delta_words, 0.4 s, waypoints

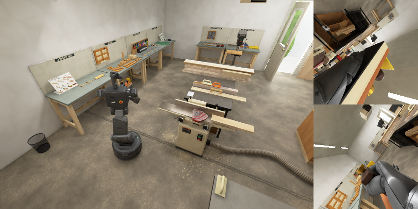R -610 1128 2156, -48 -16 86, 88 -7 48, 0, tips 17 48 116, 21 53 124, 5 35 119, -11 42 118, -28 54 108. L -534 1191 2245, 42 -89 21, -79 -47 -40, 28, tips 50 -106 74, 27 -143 97, 4 -153 102, -18 -145 98, -40 -122 85. Base. Camera 2289, -1 59 80, 100 1 0

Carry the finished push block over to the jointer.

R left 1 up 1 tipnear 1t506529481i498472485m500499500l500499500 L up 3 tipaway 0 open 1t499500500i500500500r500500500l500501500 B491484500
